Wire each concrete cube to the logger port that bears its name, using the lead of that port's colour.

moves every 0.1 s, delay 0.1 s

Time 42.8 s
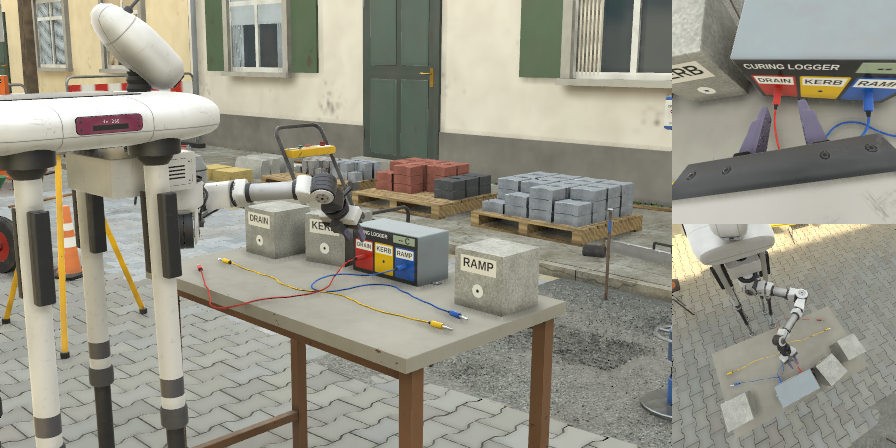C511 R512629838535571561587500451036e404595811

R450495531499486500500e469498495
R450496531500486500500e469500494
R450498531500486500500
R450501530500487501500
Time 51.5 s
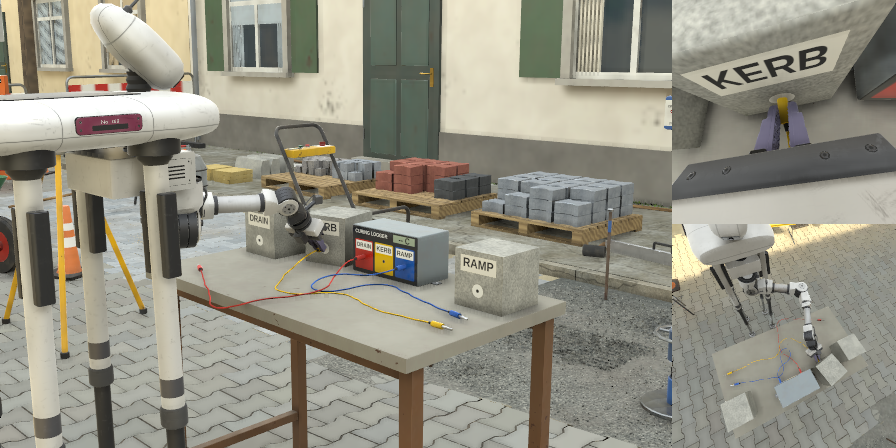C511 R489647876539573556582500442012e383602806

R505500508
hold
hold
R502500503
R500500500
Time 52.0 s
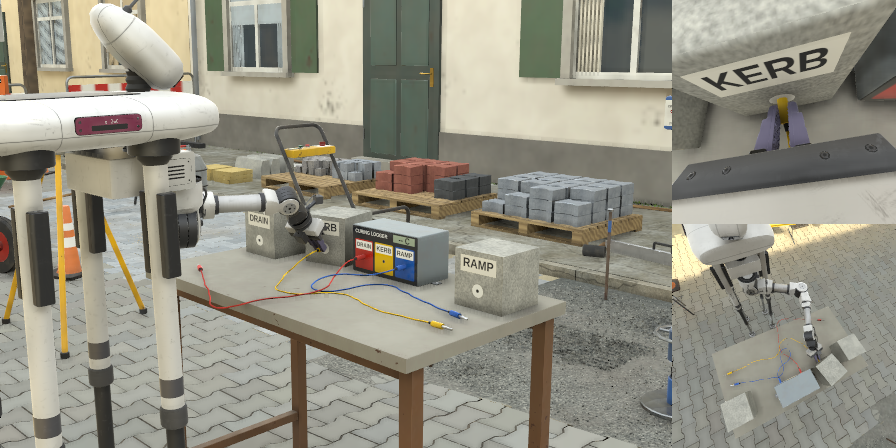C511 R489647876539573556582500442012e384601807

R499500499
hold
hold
R500500499500500500524
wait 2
R499500499
hold
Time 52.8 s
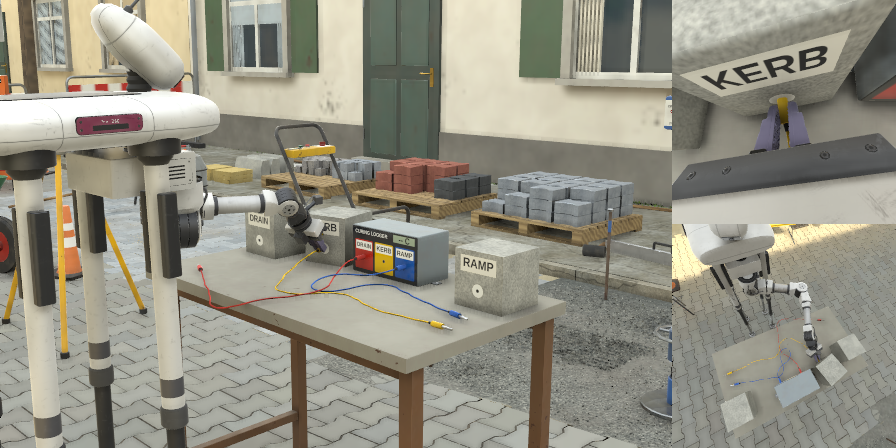C511 R489647876540572556582500442012e383602806

hold
hold
R500500500
hold
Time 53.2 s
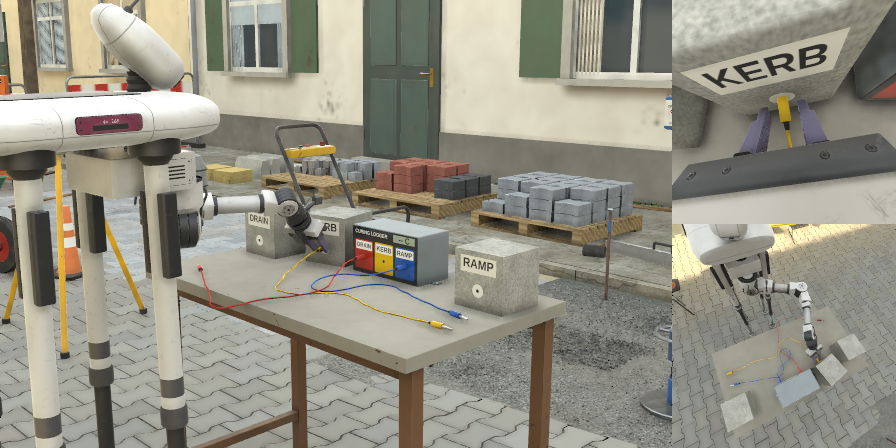C511 R489647875540572556582500442036e383602806

hold
R498493499
R494485498
R483476498501498500500
R470472498500495500500
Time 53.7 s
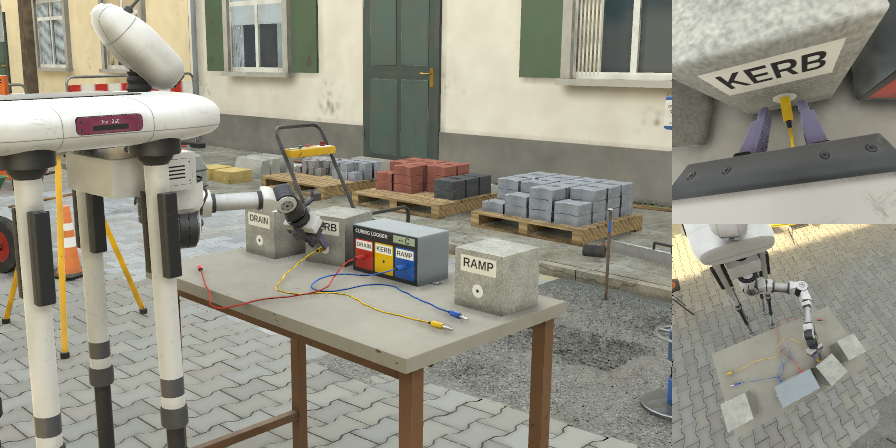C511 R487643875540572557582500443036e382601806

R456474499500490500500e469482488
R447481500500486500500
R442490501500485500500
R441496501500486500503
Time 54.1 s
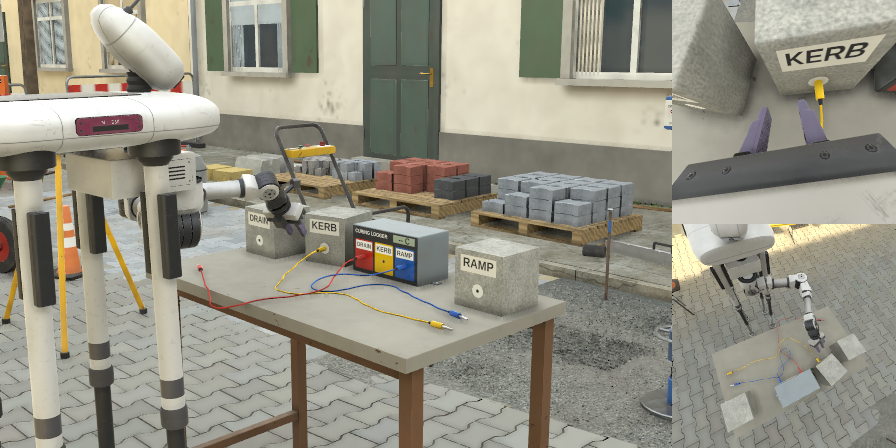C511 R469633875531572562590500456036e371594802

R440502500500486500500
R441505500500487500500
R441509499500487500500
R442511499500487500500
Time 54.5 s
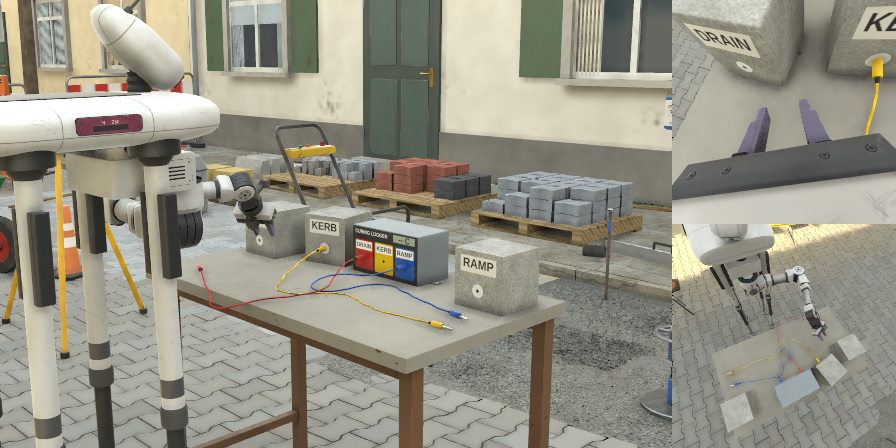C511 R445634875519572567596500473039e356595793

R442514498499487500500
R443516496499488501500e473505473
R444520494500487501500e477507474
R446522493500487500500e478510473
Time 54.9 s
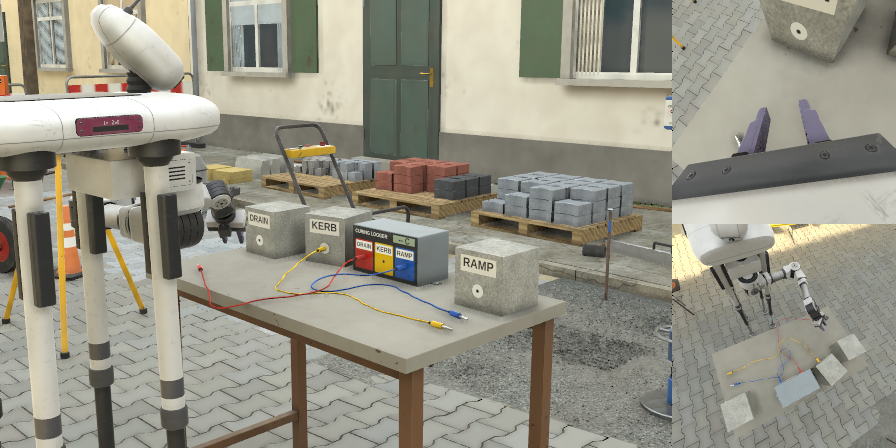C511 R421640873506572569600500491039e345598782

R450524491500487500500
R456524489500488500500
R469519490500492500500
R481513492500496500500
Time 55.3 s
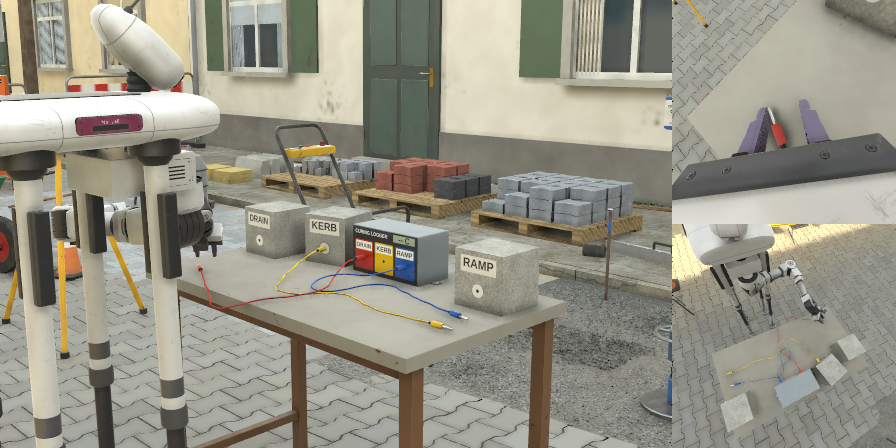C511 R401649869494572569600500508039e337603771

R492507496
hold
hold
R500500500
R500500499
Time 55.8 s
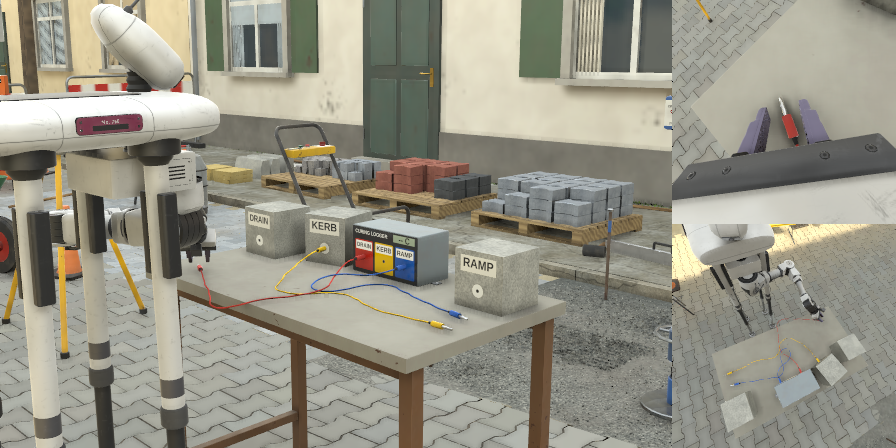C511 R398652868493572569599500510039e335605768

R501502496
R502503492499500501500
R502507491
R503510491
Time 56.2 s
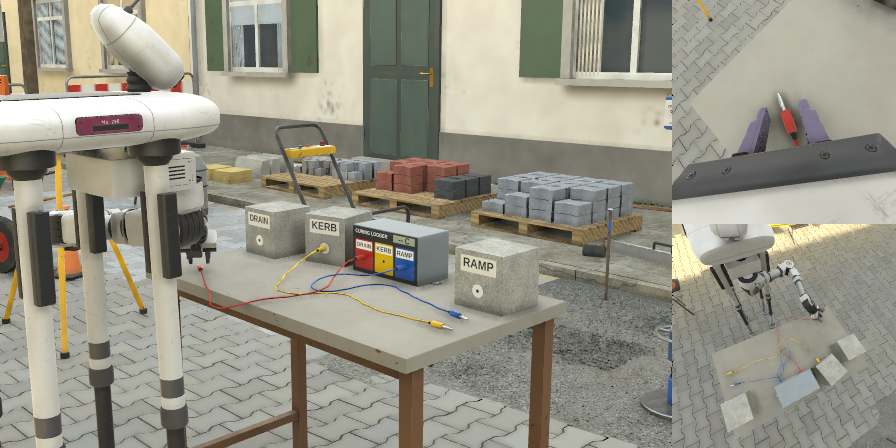C511 R399653866492572569599501510039e334605767

R502512494
R501510497500500500461
R500507499
R500505500
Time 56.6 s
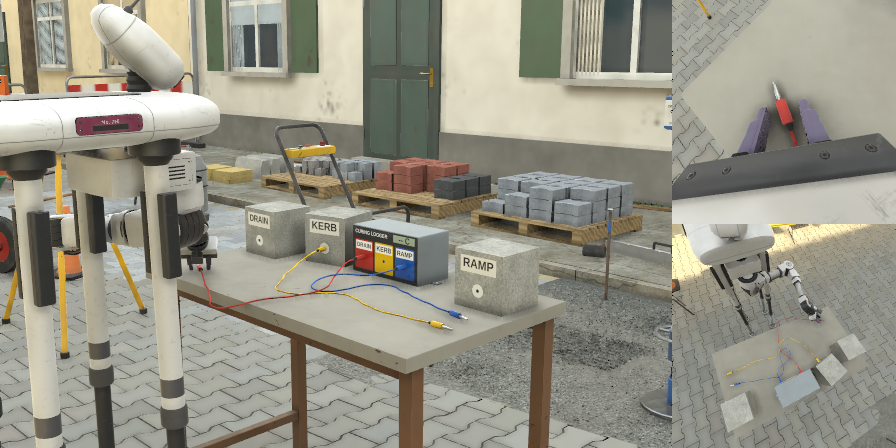C511 R399657864492572569599501510039e334608766

hold
R498503500
hold
R498503500499500500500
